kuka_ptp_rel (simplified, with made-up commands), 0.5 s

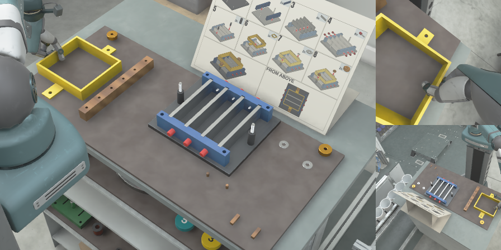R joints -50 76 63 41 -121, 477 437 27, 59 -10 -80, -79 13 -60, 0, tips 51 51 115, 20 42 116, 5 40 64. Torso joints 836. Base. Camera -243 -623 1079, 52 42 -74, 63 -78 0

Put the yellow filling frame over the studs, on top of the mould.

PTP_REL {A1 -0.03, A2 -0.14, A3 0.40, A4 -0.37, A5 -0.01}
SET_thumb({thumb_x -23.1, thumb_y 2.9, thumb_z -0.4})
SET_index({index_x 0.3, index_y -2.9, index_z -1.2})
